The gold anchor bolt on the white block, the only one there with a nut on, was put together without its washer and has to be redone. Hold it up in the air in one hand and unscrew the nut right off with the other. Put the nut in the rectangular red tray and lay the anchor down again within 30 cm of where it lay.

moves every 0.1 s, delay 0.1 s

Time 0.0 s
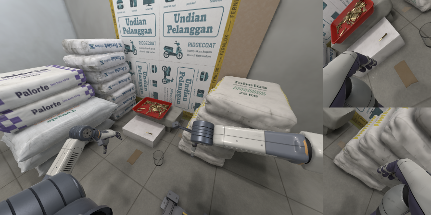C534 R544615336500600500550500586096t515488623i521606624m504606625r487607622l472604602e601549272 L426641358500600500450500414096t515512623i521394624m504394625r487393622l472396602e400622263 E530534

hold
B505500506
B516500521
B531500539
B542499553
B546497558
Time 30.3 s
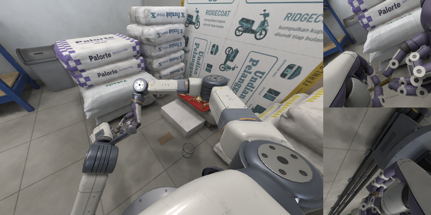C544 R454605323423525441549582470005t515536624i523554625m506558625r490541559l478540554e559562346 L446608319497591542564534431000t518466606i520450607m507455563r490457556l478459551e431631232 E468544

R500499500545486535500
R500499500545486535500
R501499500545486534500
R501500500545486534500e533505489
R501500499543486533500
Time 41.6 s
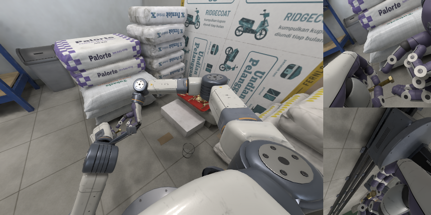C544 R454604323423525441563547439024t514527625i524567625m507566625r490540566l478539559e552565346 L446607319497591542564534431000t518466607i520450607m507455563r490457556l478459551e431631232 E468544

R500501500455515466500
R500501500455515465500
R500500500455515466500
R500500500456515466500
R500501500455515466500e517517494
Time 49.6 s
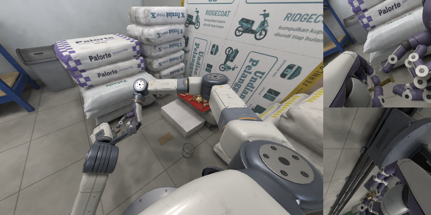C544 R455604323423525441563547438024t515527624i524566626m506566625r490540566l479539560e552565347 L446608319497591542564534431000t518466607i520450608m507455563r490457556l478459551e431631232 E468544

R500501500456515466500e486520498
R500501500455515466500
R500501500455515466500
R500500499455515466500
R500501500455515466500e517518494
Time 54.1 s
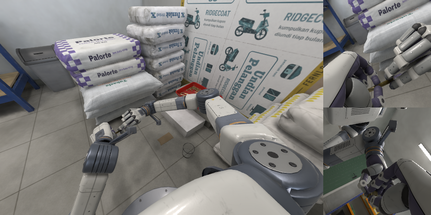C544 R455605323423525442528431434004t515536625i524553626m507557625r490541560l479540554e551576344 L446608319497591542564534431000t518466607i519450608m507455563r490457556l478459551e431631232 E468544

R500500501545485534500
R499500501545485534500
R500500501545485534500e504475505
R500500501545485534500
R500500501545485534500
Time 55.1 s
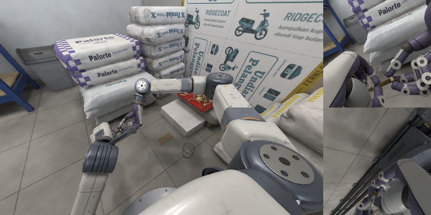C544 R454605323423525441545587478004t515536625i524553626m507557626r490541560l479540554e561561346 L446608319497591542564534431000t518466607i519450608m507455563r490457556l478459551e431631232 E468544

R500500500545485534500e534501491
R500500501545486534500
R500500501545486535500
R501500500540487532500
R501499499533489526500
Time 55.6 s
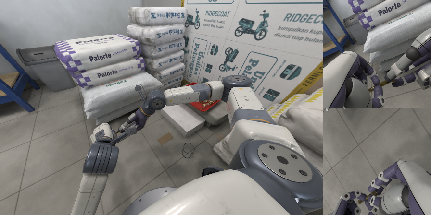C544 R454605324423525441485583554004t515536625i524553626m507557626r490541560l479540554e577563341 L446608319497591542564534431000t518466607i519450608m507455563r490457556l478459551e431631231 E468544

R501499499522493517500t500504499i500498499m500498499
R500500500511497508500t500499500i499500500m500500501e506506497
Rt500498500i500502500m500502500
Rt500496500i500504500m500504500
R500500500498501499500t500490500i501515500m500510499r500500502l500500501
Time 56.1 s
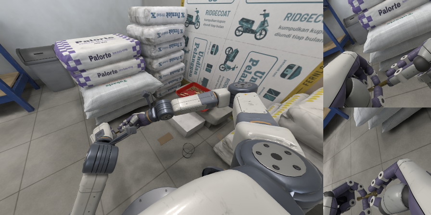C544 R455604323424525441460553575007t515534625i524554626m507559627r490541560l479540554e583567338 L446608319497591542564534431000t518466607i519450608m507455563r490457556l478459551e431631232 E468544

R501501500497502498500t500492500i501515499m500510499r500499503l500500503
R501501500492503494500t500496500i499510499m500505499r500498503
R500500500485505488500i499501500m499500500r500499503l500500503
R499500501474508480500i499498500e484481510
R499500500464512472500r500500502
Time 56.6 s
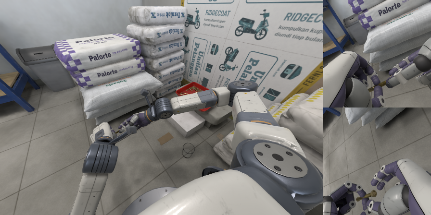C544 R455604323423525441471568567025t515527625i524568626m506567625r490540563l478540557e580563340 L446607319497591542564534431000t518466607i519450608m507455563r490457556l478459551e431631232 E468544

R500500500458514467500m500499500r500500502l500500501
R500500499455514465500
R500500499455514465500r500501501l501499502
R500500499455514465500
R500499500455514465500e466503507
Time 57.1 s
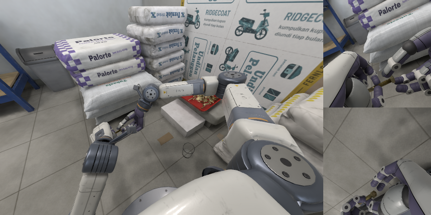C544 R455604323423525441529596503024t515527625i524566625m506566625r490540566l479539559e565559345 L446607319497591542564534431000t518466607i519450608m507455563r490457556l478459551e431631232 E468544

R500500500455514466500
R499500500456514466500
R499501500455514466500e474513501
R499500500455515466500
R500500500455515466500
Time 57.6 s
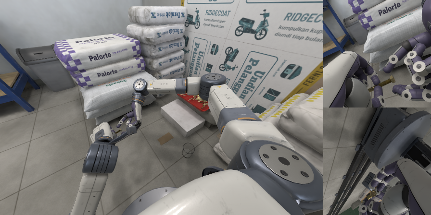C544 R455604323423525441563547438024t515527625i524566625m506566625r490540566l479539560e553563347 L446607319497591542564534431000t518466607i519450608m507455563r490457556l478459551e431631232 E468544

R500501499455514466500
R500501500455514466500
R500501500456515466500e506521495
R500500500455515465500
R500500499455515466500
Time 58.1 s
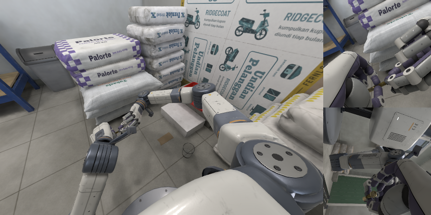C544 R455604323423525441540446425024t515527625i524566625m506566625r490540566l479539560e550575345 L446607319497591542564534431000t518466607i519450608m507455563r490457556l478459551e431631232 E468544

R500500500455515465500e526512494
R501500500456515466500
R501500500455515466500
R501501500455515465500e537499493
R500500500455515465500
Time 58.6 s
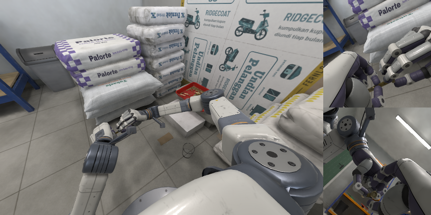C544 R455605323423525441485404478024t515527625i524566625m506566625r490540566l479539560e562579342 L446608319497591542564534431000t518466607i519450608m507455563r490457556l478459551e431631232 E468544

R500499500456515465500
R501500500456515466500e535489491
R501500500461514469500
R501500499468511475500
R500500499480507484500
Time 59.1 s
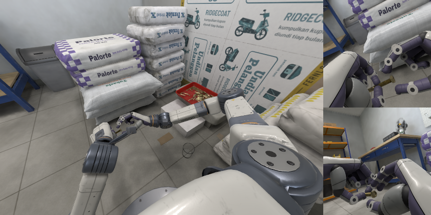C544 R455604323423525441440440553024t515527625i524566625m506566625r490540566l479539560e578575338 L446607319497591542564534431000t518466607i519450608m507455563r490457556l478459551e431631232 E468544

R500500500491503492500
R500500500498501498500
hold
Rt500506500i500495500m500495500
hold
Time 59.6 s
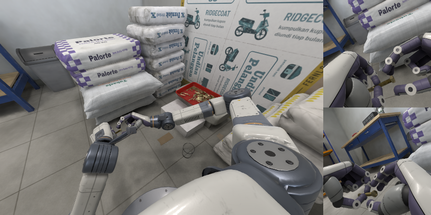C544 R455604323423525441436460566024t515527625i524566625m506566625r490540566l479539560e582574336 L446608319497591542564534431000t518466607i519450608m507455563r490457556l478459551e431631232 E468544

Rt500506500i500495500m500495500
Rt500506500i500495500m500495500
Rt500505500i500495500m500495500
Rt500506500i500495500m500495500
Rt500501500i500495500m500499500
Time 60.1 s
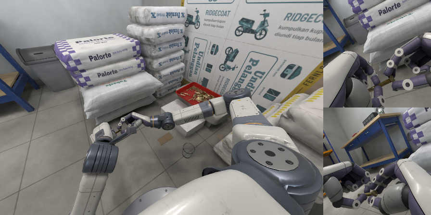C544 R455605323423525441436460566008t515535625i524558626m506558626r490540566l479539560e582574336 L446608319497591542564534431000t518466607i519450608m507455563r490457556l478459551e431631232 E468544

Rt500504499i500499500m500498499
Rt501509497i499498499m500496498r500500498l500500498
Rt501508497i499499499m500497498r500500497l500500497
Rt500506498
Rr500500497l500500497
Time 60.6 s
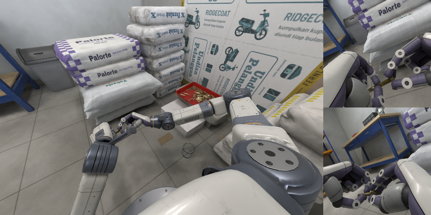C544 R455605323423525441436460566005t516537625i524557626m506558625r491540564l479539558e582574336 L446607319497591542564534431000t518466607i519450608m507455563r490457556l478459551e431631232 E468544

Rm500497499
Rr499501498l500501498
hold
R500500500502499501500
R500500500510497507500
R499500501519494515500e487501506
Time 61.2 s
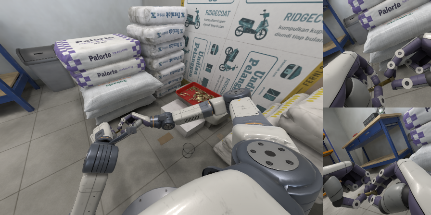C544 R455605323423525441436458565005t515537625i524557626m506558626r490541561l478540555e582574337 L446607319497591542564534431000t518466607i519450608m507455563r490457556l478459551e431631232 E468544

R499500501531490524500
R499500501540487531500
R500501500544485534500
R500501500545484535500i500497499r500500499e462509509
R500501501544485534500t500506498l500500499
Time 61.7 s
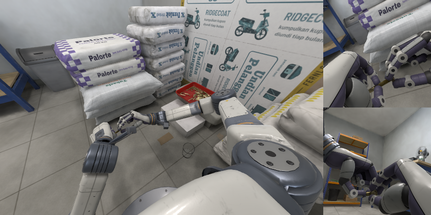C544 R455605323423525441466406504005t515537625i524557626m506557625r490541561l478540555e568578341 L446607319497591542564534431000t518466607i519450608m507455563r490457556l478459551e431631232 E468544

R499500501544485535500r500501499
R499500501544485535500i499497499r500501499e462497507
R499499501545485535500
R499499501546485535500
R499499500545485534500
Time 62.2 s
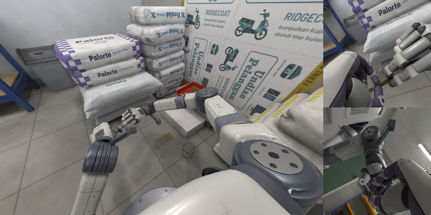C544 R454605324423525442528431434005t515537624i524557625m506557625r490542559l478540554e551577344 L446607319497591542564534431000t518466607i519450608m507455563r490457556l478459551e431631232 E468544

R499498500545485534500e486478506
R499498500544485534500
R500499500544485534500
R500499500545485534500
R500499500545486534500e516476503
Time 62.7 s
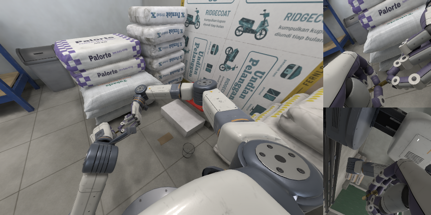C544 R454604324423525441564519425005t515537624i524557625m506557625r490542559l478540554e549567346 L446607319497591542564534431000t518466607i519450608m507455563r490457556l478459551e431631232 E468544

R500499500546485535500
R501499500545485534500
R501499500545485534500
R500499500544486534500
R501500500545486535500e534495493
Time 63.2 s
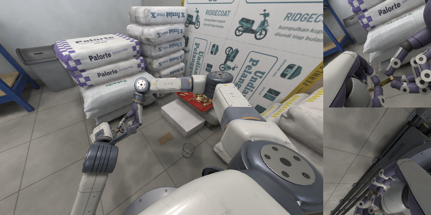C544 R454604324423525441540590486005t516537624i524557626m506557625r490542559l478540554e562560346 L446607319498591542564534431000t518466607i519450608m507455563r490457556l478459551e431631232 E468544

R501500499545486535500
R501500500545486534500
R501501500545486534500
R501500500543486533500t499505499r500500499e529511488
R501500499537488529500
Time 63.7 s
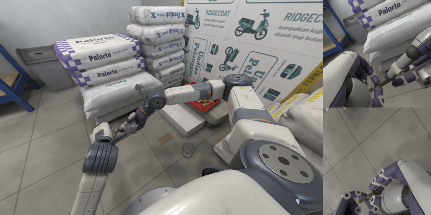C544 R455604323423525441479577560005t515537624i524557626m506558626r490542559l478540554e579562341 L446607319498591542564534431000t518466607i519450608m507455563r490457556l478459551e431631232 E468544

R501501500528491522500t499504499
R501501500516495513500t500501500i500499500m500499500r500500501
R500501501t501499500i500501500m500501500
Rt501497500i500503500m500503500
R500501501499501499500t500495500i500505500m500505500
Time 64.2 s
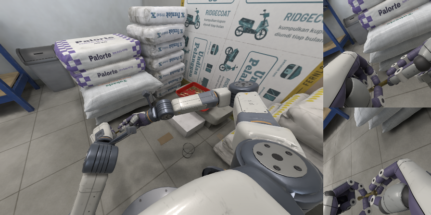C544 R455604323424525441460553574008t515536625i524558626m506559626r490542560l478540554e583566338 L446607319497591542564534431000t518466607i519450608m507455563r490457556l478459551e431631232 E468544

R500501501498501498500t500491499i500509499m500509499r500500502l500500502
R500501500496502496500t500493500i500507500
R500501501488504491500i500504500m500503500
R500500500479507484500r500500502l500500502
R499500501469510476500e480480511
